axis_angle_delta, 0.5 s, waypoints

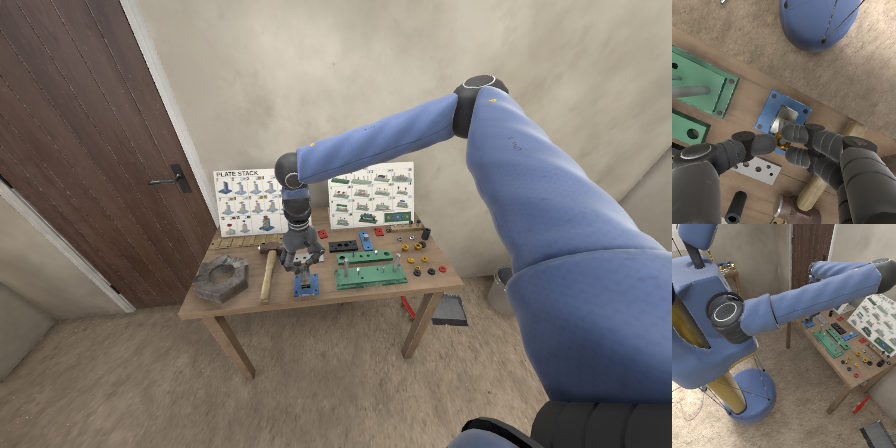R 667 -39 906, -1 2 -100, -27 96 2, 7, tips 0 -20 159, 15 6 159, -15 12 162. Base. Head -14 38. Camera 140 -25 1501, 76 -19 -62, -24 -97 0

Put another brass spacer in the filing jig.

position: 0.3 0.0 -4.7; rotation: 0.47 -0.85 -0.22 0.1; gripper: 0.0; thumb: 0.0 0.6 -0.3; index: 0.0 -0.2 -0.1; middle: 0.0 -0.7 -0.4
base: 0.0 0.0 0.0
